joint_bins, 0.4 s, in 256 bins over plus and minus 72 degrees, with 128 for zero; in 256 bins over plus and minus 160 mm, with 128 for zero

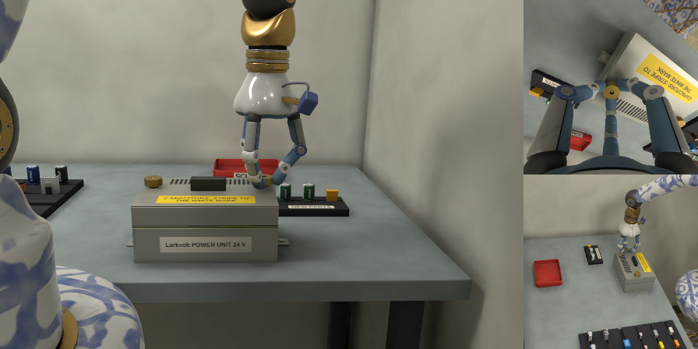R joints 3 21 -16 110 7 50 -132, 461 -121 99, 0 0 -100, -33 94 0, 19, tips 0 -17 146, 16 9 146, -15 9 146. Torso joints 467. Base. Camera -151 -278 274, 93 25 -26, 26 -97 2

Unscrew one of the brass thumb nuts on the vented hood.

121 129 120 128 132 129 170 43 128 119 132 139 135 134 117 133 133 128 128 128 128
